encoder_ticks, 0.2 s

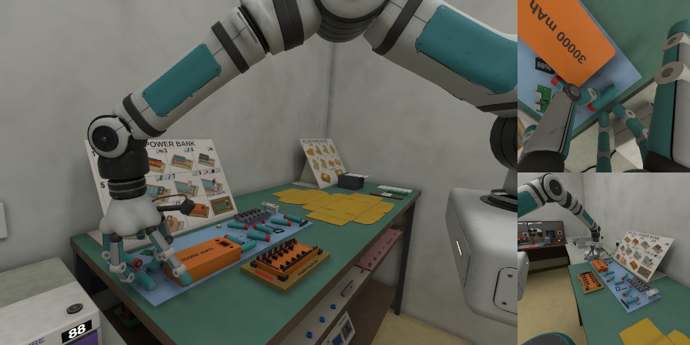R joints -26 53 73 -6 58 -46, 643 267 38, -2 -10 -99, 25 96 -11, 28, tips 0 -22 147, 113 -37 129, 13 17 146, -13 18 147, -113 -37 129. Torso joints 647. Base. Camera 221 526 305, 53 -83 -16, -84 -54 3
1747,2648,2882,1982,2703,1527,28,0,-22,147,113,-37,129,13,17,146,-13,18,147,-113,-37,129,647,0,0,2048

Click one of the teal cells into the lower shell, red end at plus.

1748,2660,2880,1982,2692,1528,29,0,-22,147,112,-37,130,13,18,146,-13,18,146,-113,-37,129,647,0,0,2048
